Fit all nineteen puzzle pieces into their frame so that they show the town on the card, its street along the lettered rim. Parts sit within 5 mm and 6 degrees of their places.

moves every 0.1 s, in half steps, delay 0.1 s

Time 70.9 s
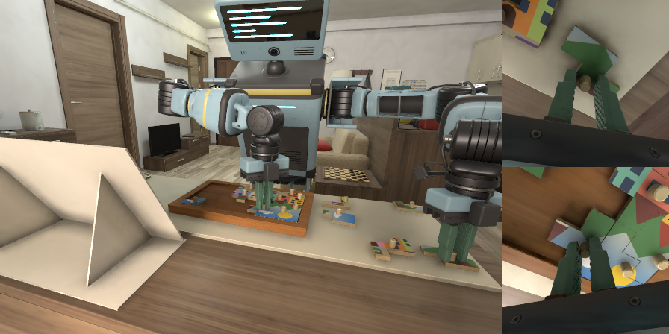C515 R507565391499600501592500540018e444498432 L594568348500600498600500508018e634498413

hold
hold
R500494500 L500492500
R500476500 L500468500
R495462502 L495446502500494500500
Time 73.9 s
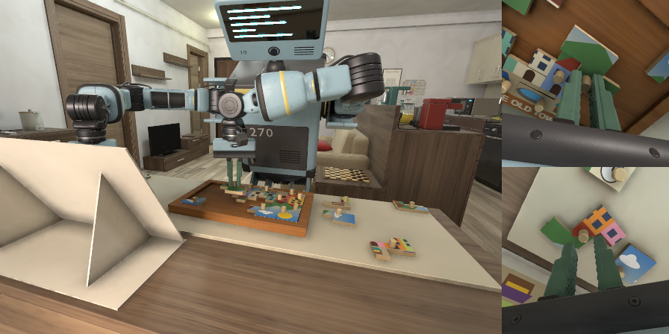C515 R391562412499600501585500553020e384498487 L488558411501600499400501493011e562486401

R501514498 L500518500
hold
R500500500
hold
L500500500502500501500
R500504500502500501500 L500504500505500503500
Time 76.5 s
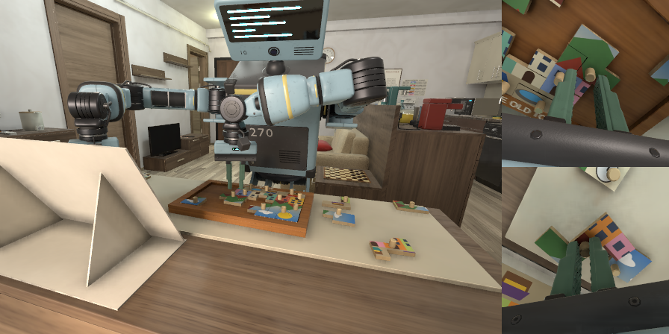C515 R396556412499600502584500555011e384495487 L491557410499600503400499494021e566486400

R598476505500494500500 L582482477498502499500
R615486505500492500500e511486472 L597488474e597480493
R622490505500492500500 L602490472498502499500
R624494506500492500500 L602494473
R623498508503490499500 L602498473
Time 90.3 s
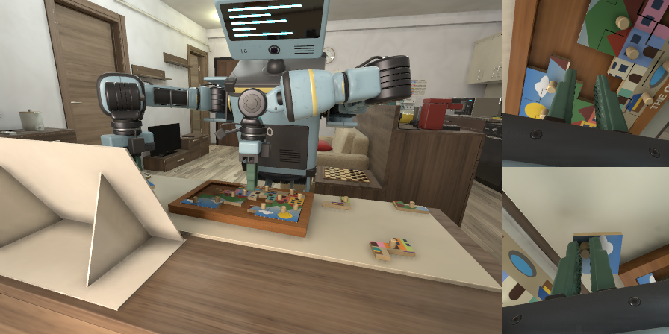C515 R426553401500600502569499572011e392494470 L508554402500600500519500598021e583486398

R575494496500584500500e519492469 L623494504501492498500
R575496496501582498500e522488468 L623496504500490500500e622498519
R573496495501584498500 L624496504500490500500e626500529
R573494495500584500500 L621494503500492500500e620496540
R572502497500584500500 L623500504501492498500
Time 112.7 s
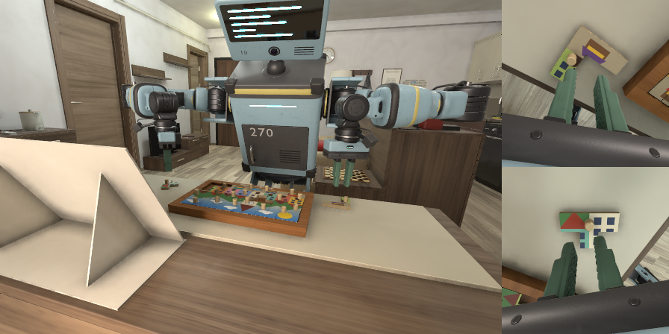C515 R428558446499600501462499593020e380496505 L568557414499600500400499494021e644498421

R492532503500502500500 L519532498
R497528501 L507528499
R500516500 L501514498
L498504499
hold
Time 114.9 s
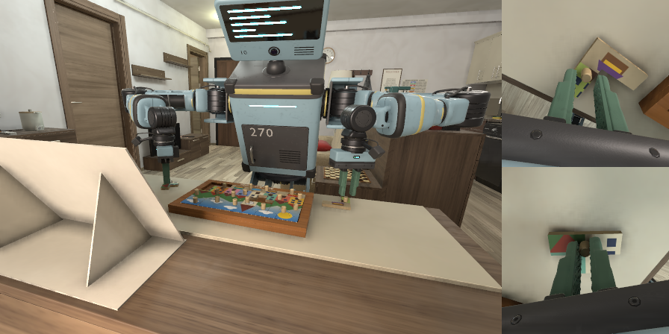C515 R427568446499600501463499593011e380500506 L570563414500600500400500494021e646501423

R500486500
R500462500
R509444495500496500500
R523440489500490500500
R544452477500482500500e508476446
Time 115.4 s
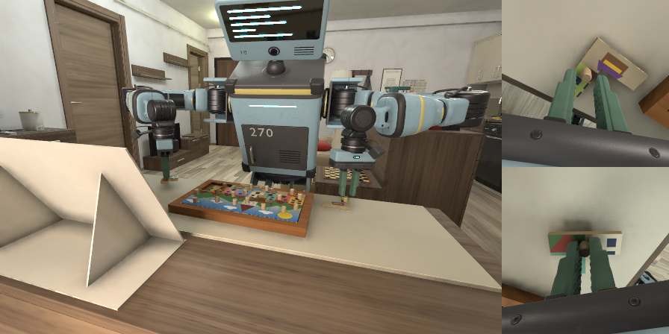C515 R428559446499600501461499592011e381497504 L570563414500600500400500494021e646501423

R567470466502474501500e513474418
R585482457502466501500e528476391
R595488450500462500500e538480385
R600492448498460499500e548484386
R600496448498462499500e557490390
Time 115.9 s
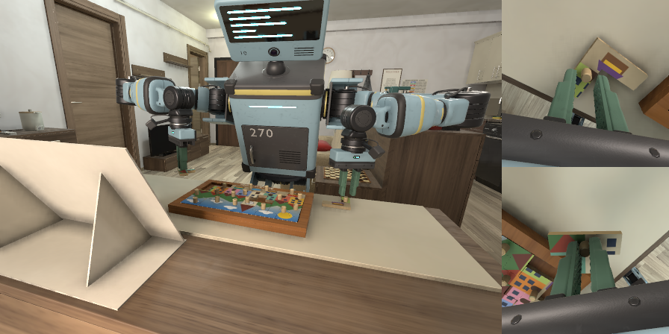C515 R449552435498600501436498577011e389491476 L570563414500600500400500494021e646501423

R600496448501462498500e563492397
R601498447501460498500e575496400
R601502447498460499500e579496409
R600504448498460499500
R599506448498460499500
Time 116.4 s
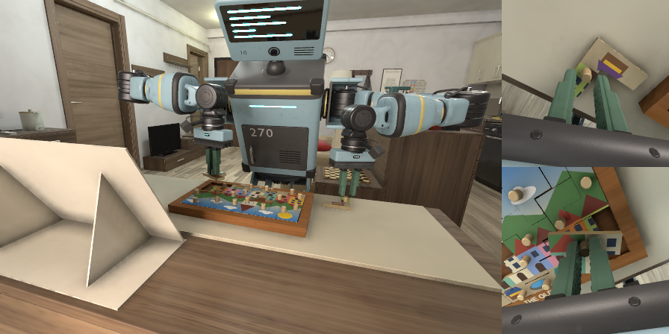C515 R477552421498600500413498549011e410490450 L570563414500600500400500494021e646501423

R599508446498460499500
R593510449500462500500
R583510458500468500500
R562512468498476499500
R543516476498482499500
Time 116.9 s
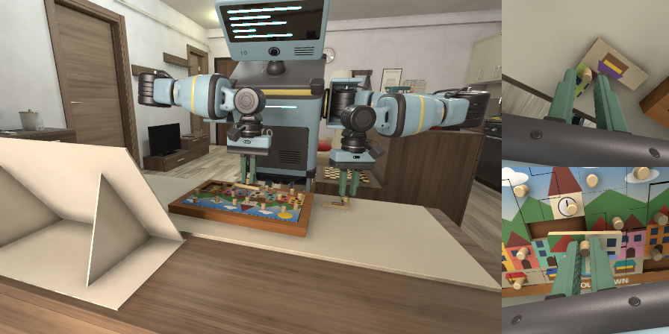C515 R501555408498600500402498517011e432493436 L570563414500600500400500494021e646501423

R525524485498490499500
R510532494e512512494
R501526498e500506500
R498510499
hold
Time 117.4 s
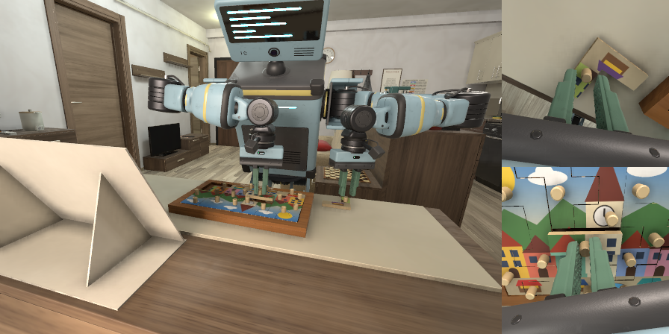C515 R506561406499600499401499511011e436495435 L570562414500600500400500494021e646500423

hold
R499500502
R499502502 L500502500
R497506501502498501500 L500508500
R498510499 L500510500499498497500
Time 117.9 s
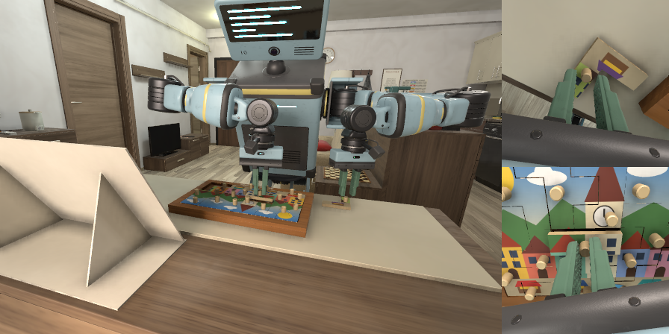C515 R506561406498600499401499511011e435496435 L570563414500600500400500494021e646501423

R500510500 L500510500
R500510500 L500512500500500500500
R500510500 L500512500
R500510500 L500510500
R500508500 L500510500
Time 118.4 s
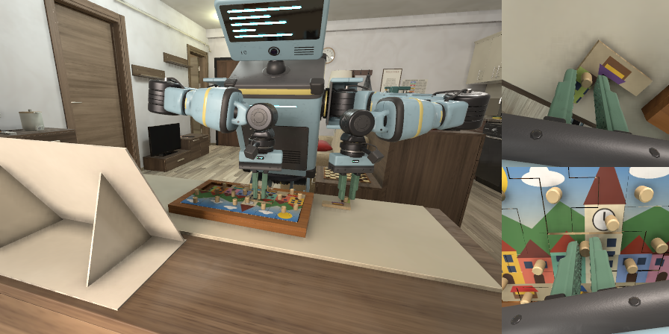C515 R505564406498600500401498510011e436497435 L570566414500600500400500494021e645502422

R500506500 L500508500
L500504500
hold
hold
R500500500
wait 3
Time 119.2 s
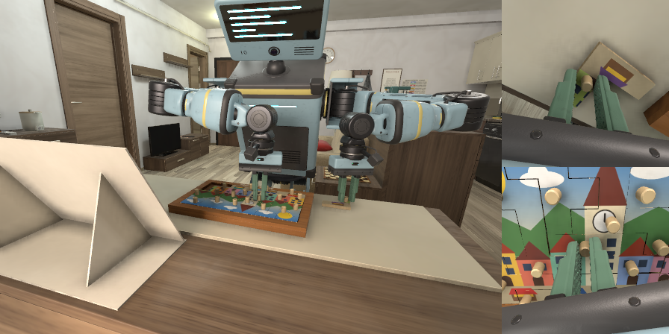C515 R505565406498600500401498510011e436498435 L570567414500600500400500494021e645503422

R500500500500500500510 L500500500500500500479
R500500500500500500509
hold
hold
R500494500 L500490500
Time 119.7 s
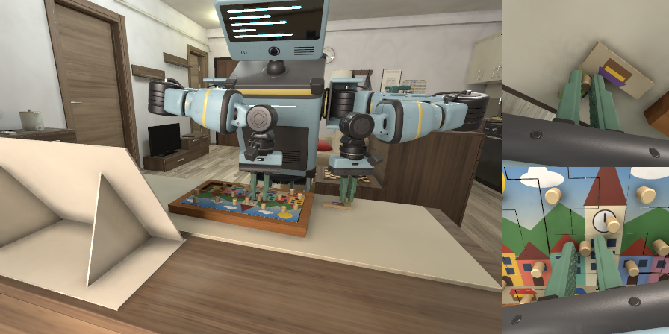C515 R505565406498600500401498510020e436498435 L570567414500600500400500494011e645503422

R500476500 L500466500
R496466503500500500504 L493446501500506500500
R483474507 L480442504500518500500
R466486515500500500514 L459448507500536500500
R448486524 L435466511500556500500
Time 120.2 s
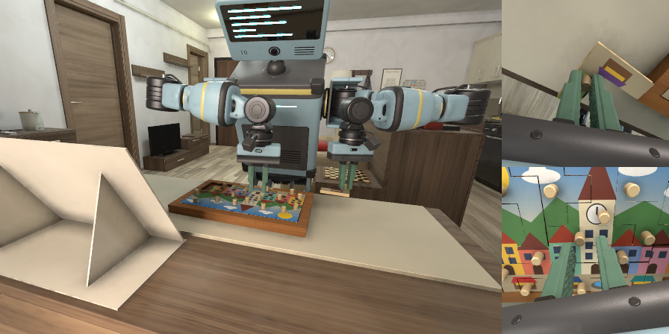C515 R502559407498600500401498510034e432494437 L566555415500600499400500508011e642498419

R434482530500500500512 L415480515501572498500e413484432
R424480534 L403490518500582500500e400484432
R417478538501500498511 L397492519500588500500e393488437
R419478539 L397494519500590500500e386496447
R419480539500500500511 L397494519499590502500e384498460
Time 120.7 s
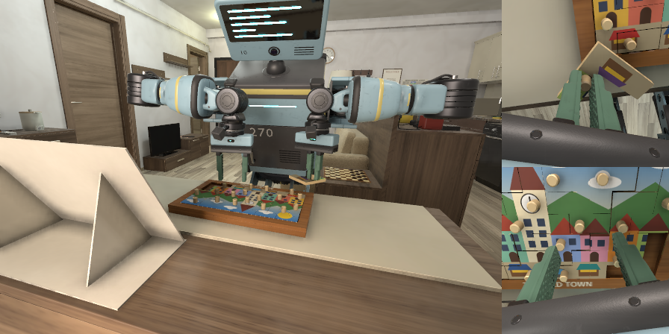C515 R482553417499600500401499510057e412492449 L540552419501600499434501575011e614495402

R420480537 L398496518499590502500e390498469
R420478537502500501512 L398498518500590500500e386500478
R417478538 L396500519500590500500e389500486
R417478538500500500511 L397500519500590500500
R420478537 L398500518501590503500
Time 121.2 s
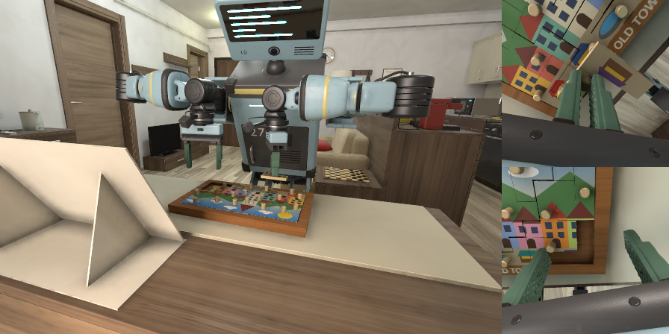C515 R459547427499600500401500510091e394489468 L512551423501600499513501599011e583495397

R421480540502500501511 L398504518501590503500
R420478537 L398504518499590502500
R418478536499500502508e466496588 L397506519500590500500
R419478539 L397508519500590500500
R419478539 L404508516499586502500
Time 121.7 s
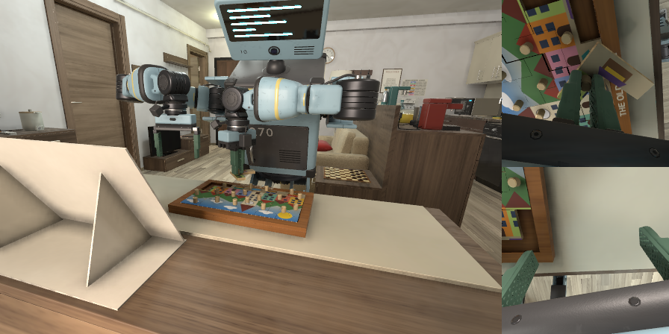C515 R438541437499600499400499510110e383490492 L484553428500600500582500557011e556497402

R417478538 L416508513499576502500
R424480534 L433510510500560500500
R434482530 L452518508500544500500
R446486525 L469524505499528502500
R460490518 L486530502499512502500
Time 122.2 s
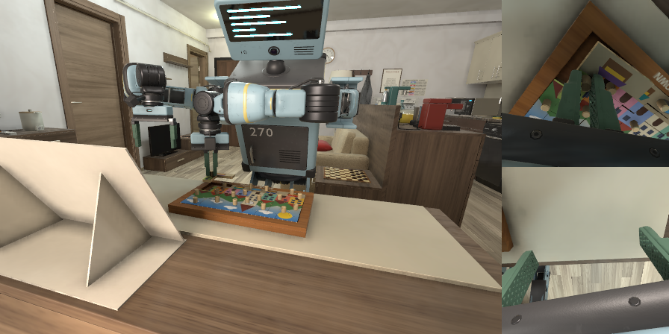C515 R418536446499600500400499510110e380493512 L468557431500600500600500509011e541500409

R475494510 L496528500
R489498504 L501516498
L503504499500500500500
hold
hold
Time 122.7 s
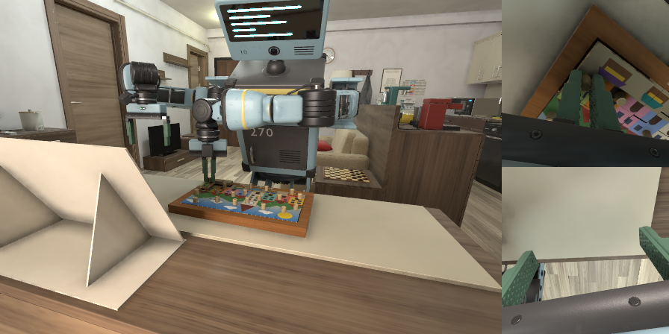C515 R415535447499600500401499510110e380493515 L467560431500600500600500508011e540502409

L500500500
L500504500
L500508500
L500510500
L500508500
L500508500
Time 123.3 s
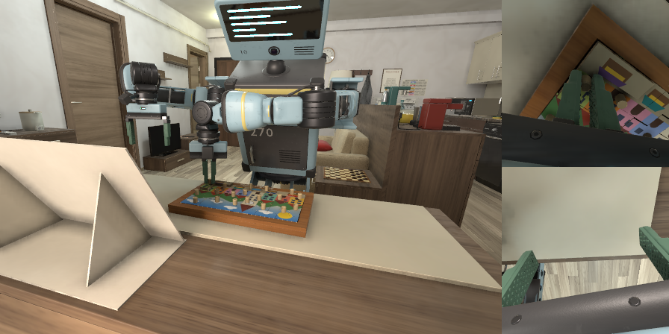C515 R415535447499600500401499510110e380493515 L467562431500600500600500508011e540503409

L500510500
L500510500
L500508500500502500500
hold
hold
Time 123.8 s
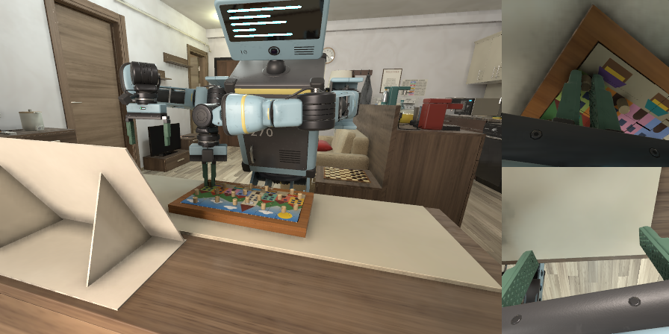C515 R415535447499600500401499510110e380493515 L467564431500600500600500507011e540504410

L500502500500500500510
hold
hold
hold
L502492501
L502472501
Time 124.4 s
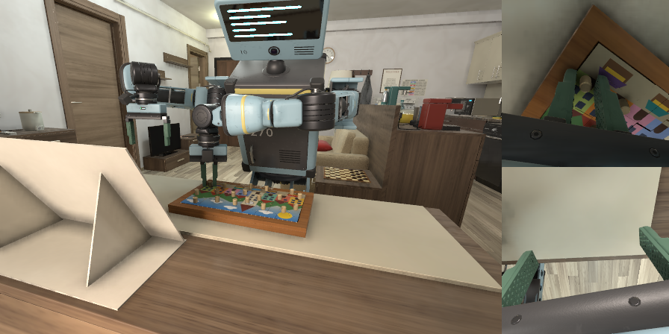C515 R415535447499600500401499510110e380493515 L467564431500600500600500507021e540504409

L507454499500500500513
L521450499
L543442498500502500540
L568416497500506500530
L588392498500506500540e573438469
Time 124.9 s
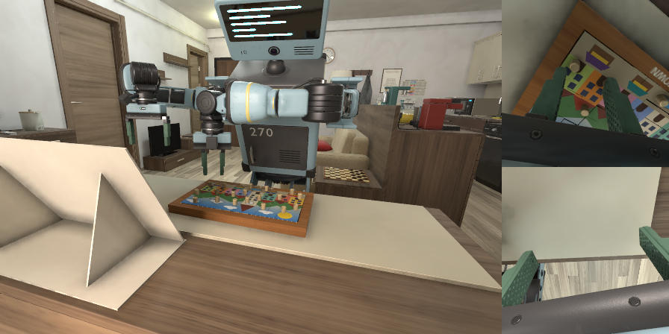C515 R415535447499600500401499510110e380494515 L474551431499600500600501506055e548495405

Re502496501 L600376499501506498538e583428471
L603374498501506498533
R500498500 L590388497501506498500e578432491
L574412498501506498500e568428502
L553434501501504498500e550442506
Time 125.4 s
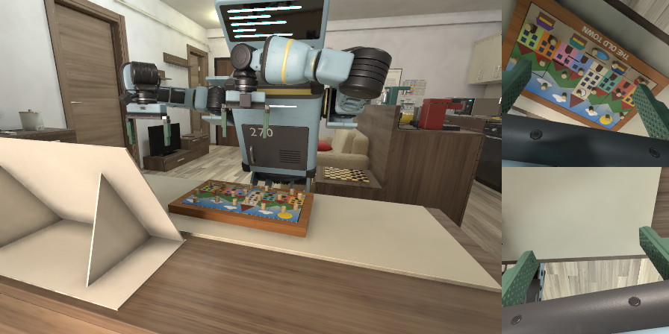C515 R415535447499600500401499510110e380493515 L499520431499600499600501500109e570476401

L532458502
L515482501
hold
hold
L500500500
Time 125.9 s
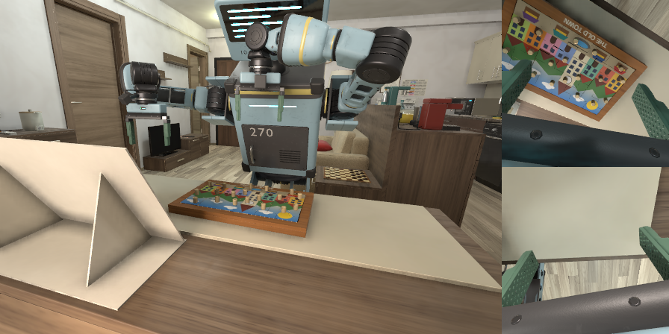C515 R415535447499600500401499510110e380493515 L505512431500600500600500499109e574473401

hold
hold
hold
hold
hold
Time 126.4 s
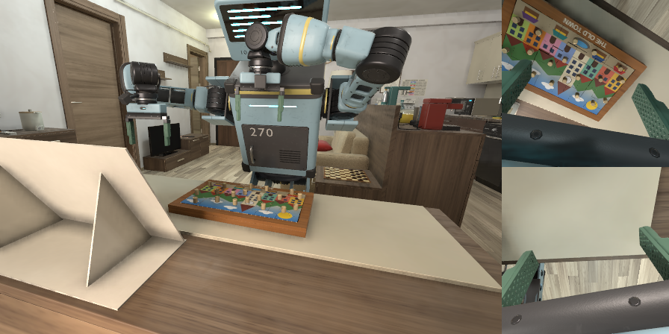C515 R415535447499600500401499510110e380493515 L505512431500600500600500499109e574473401

hold
hold
hold
hold
hold
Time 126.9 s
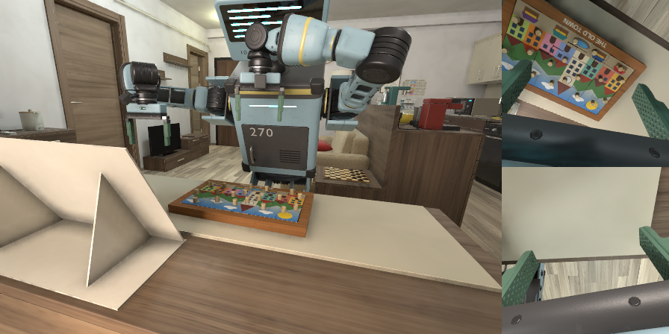C515 R415535447499600500401499510110e380493515 L505512431500600500600500499109e574473401

done
